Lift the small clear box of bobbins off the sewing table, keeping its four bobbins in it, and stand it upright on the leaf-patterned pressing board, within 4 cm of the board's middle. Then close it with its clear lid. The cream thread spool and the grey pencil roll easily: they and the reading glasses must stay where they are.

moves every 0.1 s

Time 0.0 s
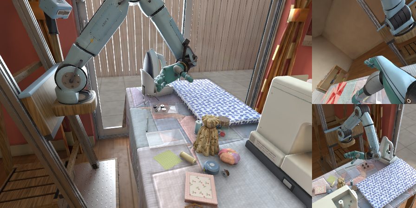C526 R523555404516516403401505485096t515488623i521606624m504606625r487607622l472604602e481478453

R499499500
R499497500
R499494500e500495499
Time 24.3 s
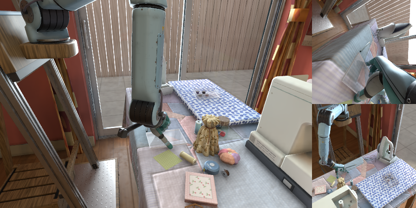C526 R515607388550586510479500598066t511492623i513603624m506544568r490541561l479540555e493469377

R501500501
R500499500
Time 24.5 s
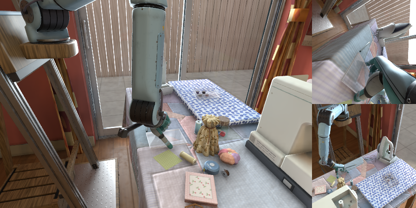C526 R515607388549586511479500598065t511493624i514603624m506544568r490541560l478541554e493468377

R500499500
R500499500
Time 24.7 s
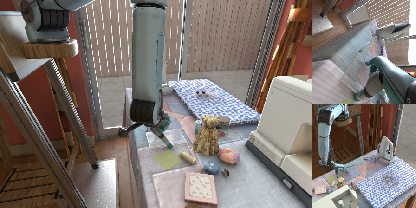C526 R515607388549586511479500598064t512494624i514603624m506544567r490541560l478541554e493468377

R500498500
R499497500
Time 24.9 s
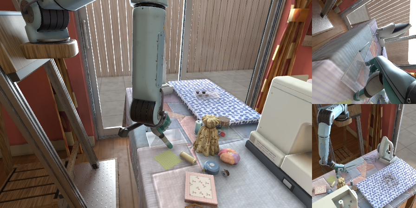C526 R515607388549586511479500598064t513494624i515602625m506544567r490541560l478541554e493468377

R500490501
R500480502
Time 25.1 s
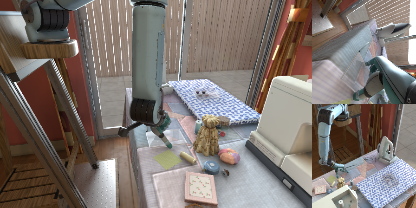C526 R515606388549586510479500598063t514494624i515602625m506544567r490541560l478541554e493467377

R502464504t500508501i500497501
R503450506
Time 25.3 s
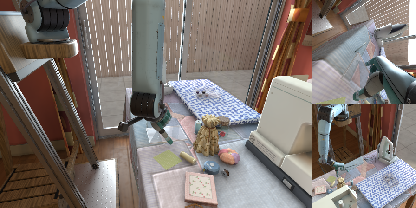C526 R516600389549586510479500598063t514495624i515602625m506544567r490541560l478541554e492463379

R509444515
R516446526t499506501
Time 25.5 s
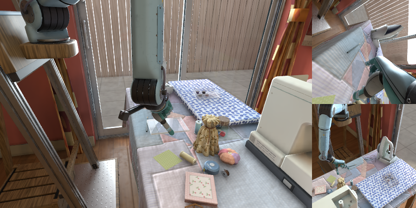C526 R517591391549586510479501598063t514496624i515603625m506544567r490541560l478541554e491455382

R526460540501501500500
R533475550501502499500
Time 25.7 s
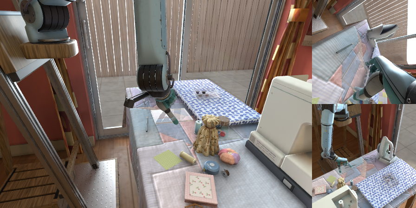C526 R520585395549586510479500598063t514495624i515603625m506544567r490541560l478541554e489448388

R537489556501503499500t499506501i500495502
R539495559501503499500
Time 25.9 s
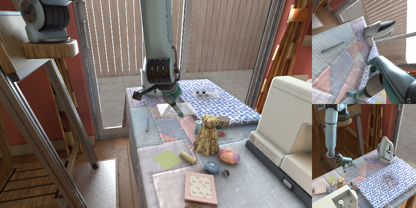C526 R527583406550586510481500598063t513495624i515603625m506544567r490541560l478541554e491446393

R540498559501503499500
R540498560501503499500
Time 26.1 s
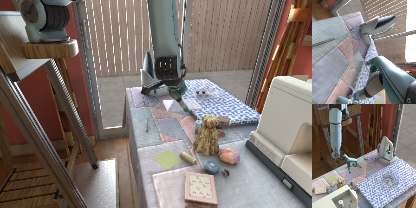C526 R534583416550586510483499598063t513495624i515603625m506544567r490541560l478541554e493446398

R539499560501503498500
R539499560501503498500
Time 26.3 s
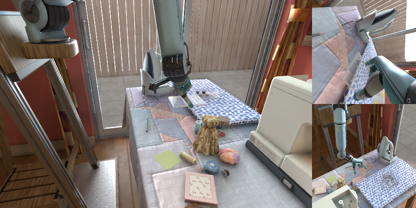C526 R540583425551585509484499599063t513495624i515603625m506544567r490541560l478541554e495447404

R539499559
R540498559501503499500
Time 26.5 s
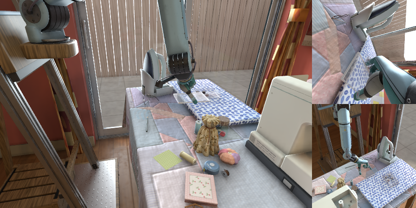C526 R547583435552585509486499599063t513495624i515603625m506544567r490541560l478541554e496448409

R540498559501503499500
R540498559501503498500
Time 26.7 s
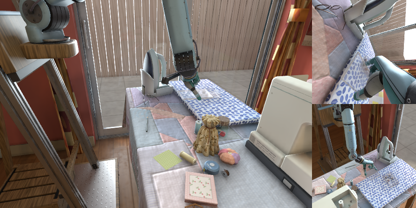C526 R553583444552585508487498599063t513495624i515603625m506544567r490541560l478541554e498449414

R539498559501503498500
R539498559501503498500
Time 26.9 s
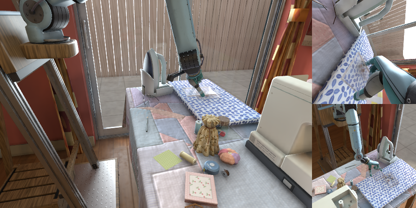C526 R560583454553585508489498599063t513495624i515603625m506544567r490541560l478541554e500451420

R539498559501503499500e509515528
R539499558501503499500e509517528
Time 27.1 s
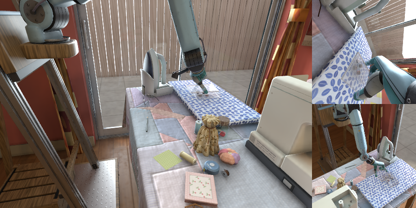C526 R566583463553584507490497600063t513495624i515603625m506544567r490541560l478541554e501453425

R534504551
R528508542501502498500
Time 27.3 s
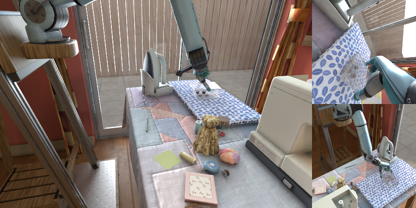C526 R572584472553584507492497600063t513495624i515603625m506544567r490541560l478541554e503456429

R519515529
R512517518
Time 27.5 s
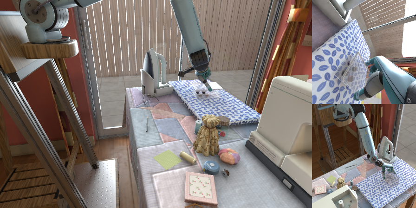C526 R575586477554584507492496600063t513495624i515603625m506544567r490541560l478541554e504460432

R505515509
hold
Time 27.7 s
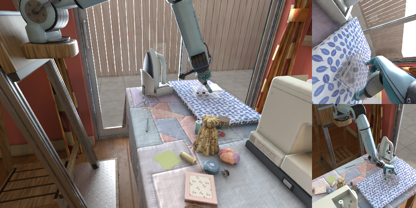C526 R576589478554584507493496600063t513495624i515603625m506544567r490541560l478541554e505463434

hold
hold
R499499500
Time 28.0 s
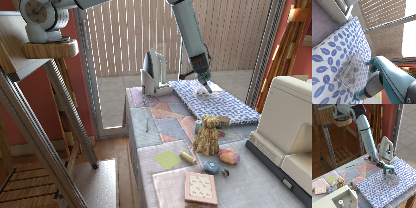C526 R576590478555584507493496600063t513495624i515603625m506544567r490541560l478541554e506464434

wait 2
R499500500
R499502499500501500500
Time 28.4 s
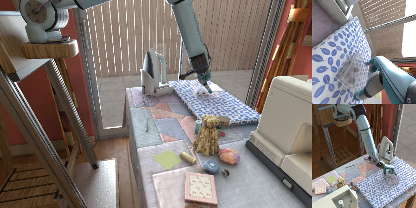C526 R576590478555584507493496600063t513495624i515603625m506544567r490541560l478541554e506464434

R499504498
R499505499
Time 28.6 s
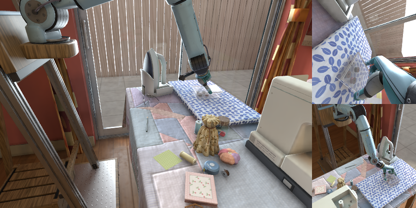C526 R576591478554584507493496600063t513495624i515603625m506544567r490541560l478541554e506465434

R500504500
R501503502
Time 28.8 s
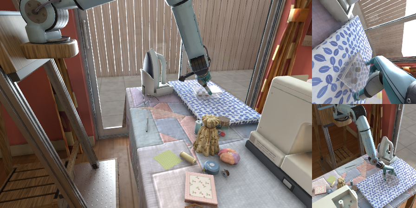C526 R576592478554584507493496600063t513495624i515603625m506544567r490541560l478541554e506466434

R502502503
R502502503
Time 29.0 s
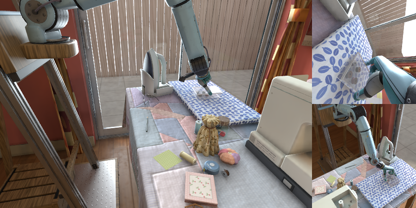C526 R577592478554584507493496600063t513495624i515603625m506544567r490541560l478541554e506466434

R501502502499500501500
R500501501498500501500
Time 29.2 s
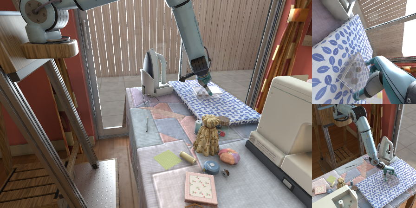C526 R577593478554584507494496600063t513495624i515603625m506544567r490541560l478541554e507467434

R499501500497500502500
R498501500497500502500
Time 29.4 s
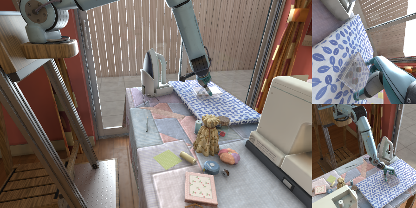C526 R577593478553585505494498600063t513495624i515603625m506544567r490541560l478541554e507467435

R498501500497500502500
R499502500
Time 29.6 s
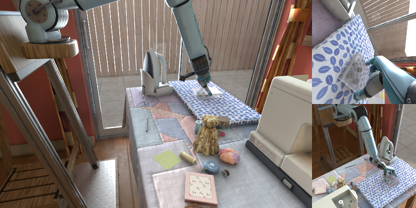C526 R577594478552585504494500600063t513495624i515603625m506544567r490541560l478541554e506467436

hold
R499501500
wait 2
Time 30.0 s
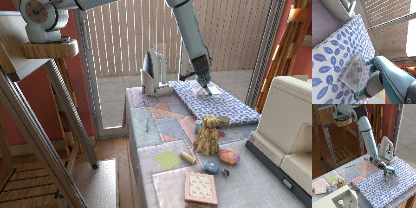C526 R577594478552585503494500600063t512495624i515604624m506544567r490541560l478541554e506467436

Rt500504501i500497501
Rt500501500i500499500
Rt500499500i500501500
hold
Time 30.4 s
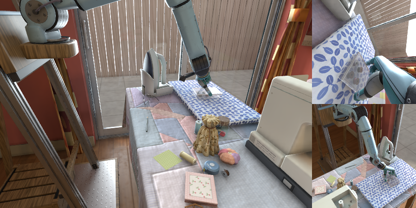C526 R577594478552585503494500600064t512495624i514604624m506544567r490541560l478541554e507467436

Rt500499500
Rt501499500i501501500
Rt501496500i501503499
Rt502494499i501502499m500500503r500500502l500500502
